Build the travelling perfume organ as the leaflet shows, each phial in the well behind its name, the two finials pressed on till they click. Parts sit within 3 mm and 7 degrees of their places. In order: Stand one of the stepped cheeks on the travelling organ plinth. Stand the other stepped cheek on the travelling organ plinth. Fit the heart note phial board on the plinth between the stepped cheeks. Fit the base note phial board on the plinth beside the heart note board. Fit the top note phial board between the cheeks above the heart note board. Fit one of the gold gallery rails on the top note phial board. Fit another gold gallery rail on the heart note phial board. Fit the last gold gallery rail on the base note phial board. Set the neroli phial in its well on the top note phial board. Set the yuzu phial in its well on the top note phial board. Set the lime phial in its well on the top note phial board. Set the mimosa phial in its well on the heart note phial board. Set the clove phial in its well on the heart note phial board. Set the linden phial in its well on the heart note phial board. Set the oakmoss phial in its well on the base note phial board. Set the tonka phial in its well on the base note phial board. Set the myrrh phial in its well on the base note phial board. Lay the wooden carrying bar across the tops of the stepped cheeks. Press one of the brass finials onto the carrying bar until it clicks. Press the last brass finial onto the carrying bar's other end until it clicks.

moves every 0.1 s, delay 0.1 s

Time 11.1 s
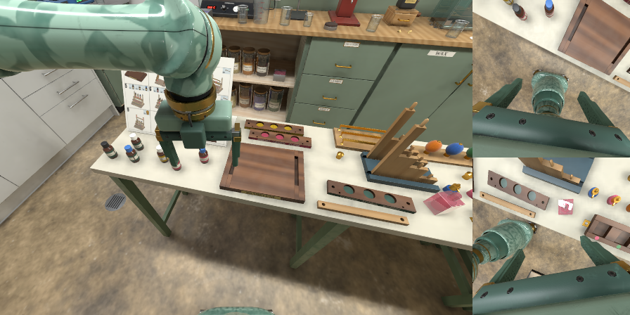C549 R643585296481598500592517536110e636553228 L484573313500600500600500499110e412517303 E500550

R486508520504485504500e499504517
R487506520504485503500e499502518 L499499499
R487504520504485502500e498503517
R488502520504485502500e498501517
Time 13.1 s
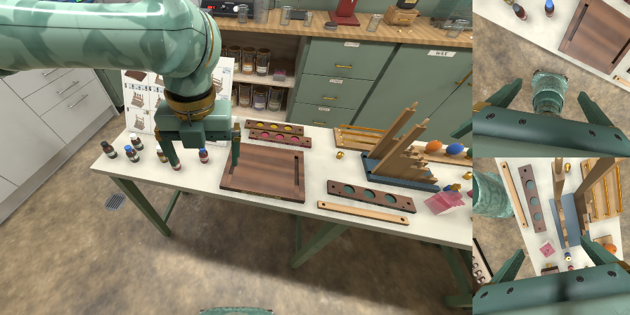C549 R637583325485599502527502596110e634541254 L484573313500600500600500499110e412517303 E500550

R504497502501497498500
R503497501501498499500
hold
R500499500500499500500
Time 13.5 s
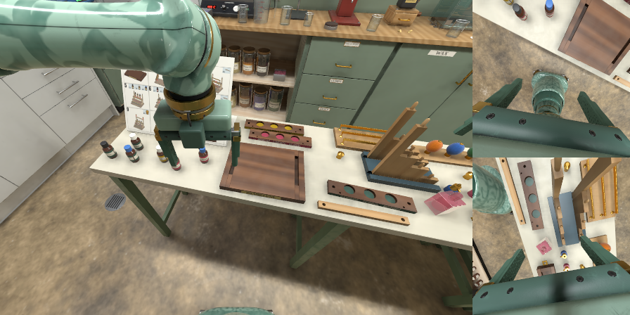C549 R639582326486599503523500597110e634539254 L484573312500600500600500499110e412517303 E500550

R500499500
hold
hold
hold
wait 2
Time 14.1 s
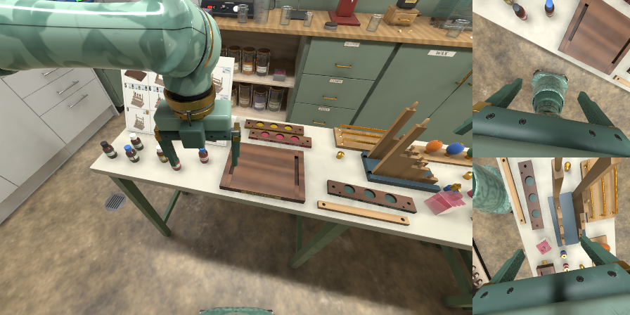C549 R639581326486599503523501597110e634539254 L484573312500600500600500499110e412517303 E500550

R500499499
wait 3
R498498501501500500460 L497494501500501500500
R496499504501500500460 L491489503500504500489
R489509511500500499460 L479485508500508500500
R482520517500500499465 L468483514500512500500
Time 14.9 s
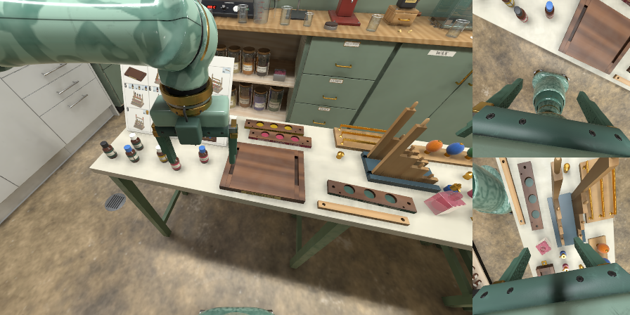C549 R638581327486599504523500597071e634539255 L482571313500600500600500497099e410516302 E500550

R479525519 L462480519500513500500
R480523516 L461478520500511500500
R486518510 L461478520500507500500
R493512504 L460481520500505500500
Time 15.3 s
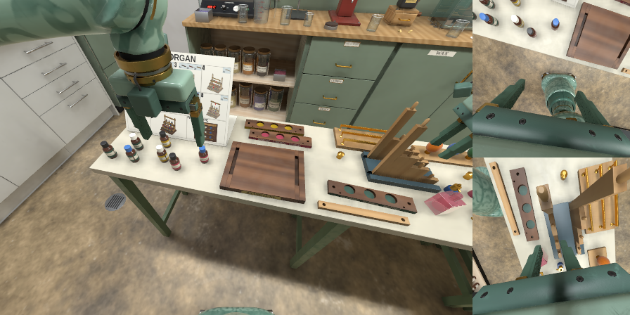C549 R630591334487599503523500597036e632543261 L467562321500600500598500479099e399515296 E500550

R497506501 L464484517500503501500
L471487514500502501500
L481492509
L489495505
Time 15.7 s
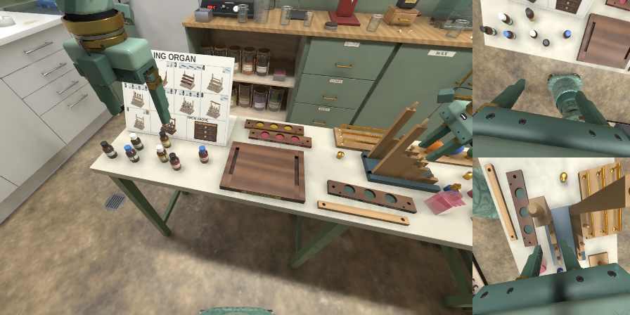C549 R628594336487599503523500597036e631545262 L452555328501600500596499474099e392515291 E500550

L495497502
L498498501
hold
hold
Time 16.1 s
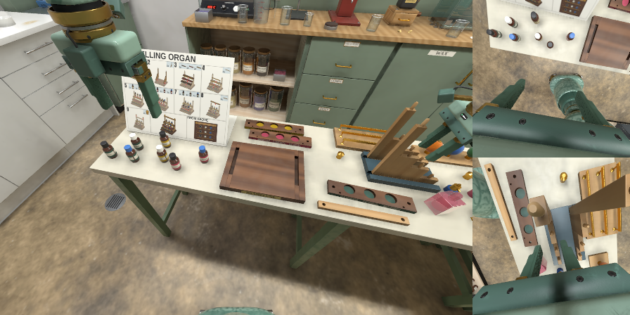C549 R628594336487599503523500597036e631545262 L449554330500600500596500474099e390514290 E500550

hold
L500500499
R500501500
R500508501500501500500
R499515502
R499521503
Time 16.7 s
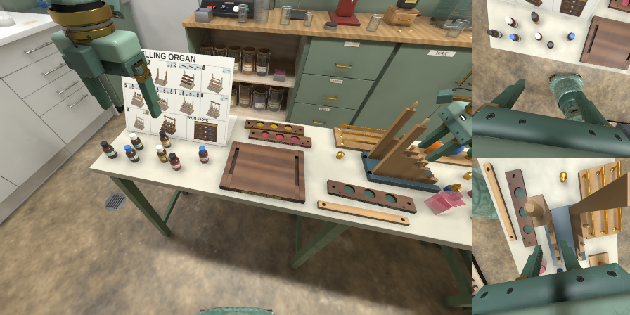C549 R628596336487599503523500597036e631545262 L449554330500600500596500474099e391514290 E500550

R499525504500501500500
R497525503
R497524501
R497519500500500500500
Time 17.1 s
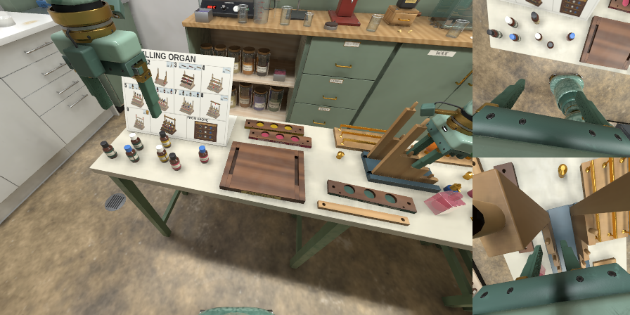C549 R627606337487599503524500597036e630549263 L449554330500600500596500474099e390514290 E500550

R498513500
R499507499
hold
hold
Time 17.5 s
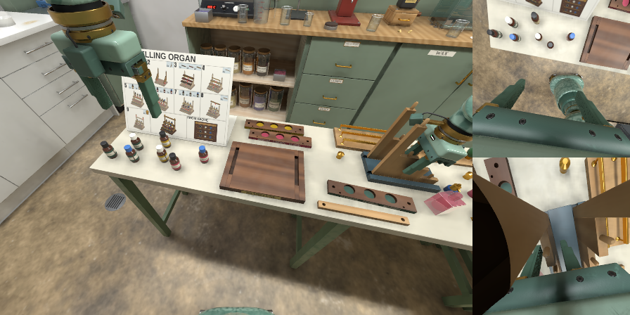C549 R627613337487599503524500597036e629551264 L449554330500600500596500474099e390514290 E500550

R500499500500500500464
hold
hold
hold
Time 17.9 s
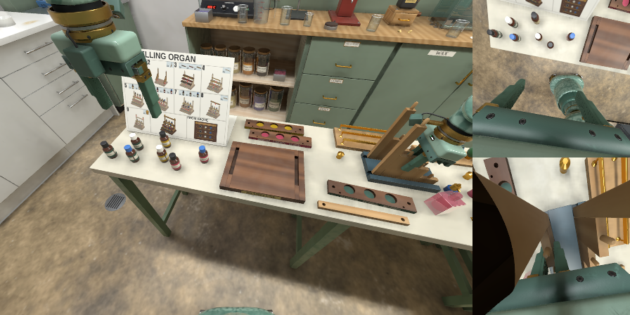C549 R627613337487599503524500597012e629551264 L449554330500600500596500474099e390514290 E500550

R500498499
R500492499
R499484499e502491499
R492481498500503500500 Le500503501
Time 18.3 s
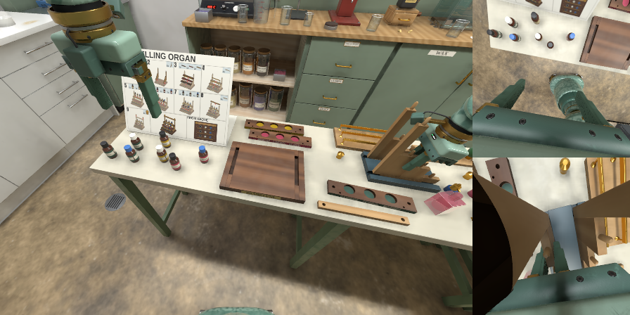C549 R626611337487599503524500597012e629551264 L449554330500600500596500474099e390514290 E500550

R483482496500506500500
R468489494500511500500
R456494493500515501500
R449497491500517501500
